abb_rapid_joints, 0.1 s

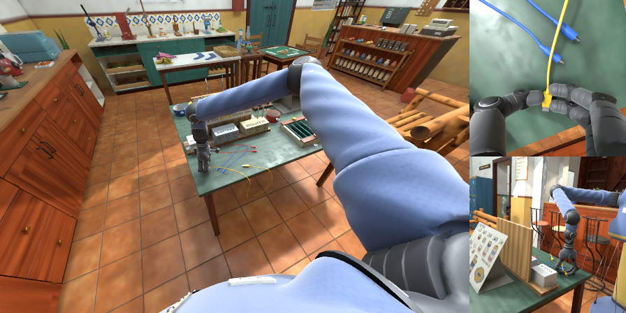R joints 94 18 -113 95 -68 2 6, 752 -8 4, -1 0 -100, -94 33 1, 7, tips 0 -17 157, 15 11 159, -15 14 159. Torso joints 656. Base. Camera 136 -23 713, 67 -17 -72, -24 -97 0
MoveAbsJ [93.8,18.4,-112.9,95.4,-68.1,1.8,6.0], vmax, fine, tool0;
g_MoveTo 6.6;
Set_thumb [0.0,-16.6,157.5];
Set_index [15.2,11.0,158.6];
Set_middle [-15.2,13.9,159.3];
Set_torso [656.0];
Set_base [0.0,0.0,0.0];

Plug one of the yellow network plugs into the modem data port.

MoveAbsJ [94.3,18.4,-112.7,95.6,-68.6,2.2,6.2], vmax, fine, tool0;
g_MoveTo 0.0;
Set_thumb [0.0,2.2,145.4];
Set_index [15.2,-3.2,150.2];
Set_middle [-15.2,-2.2,150.7];
Set_base [0.0,0.1,0.0];
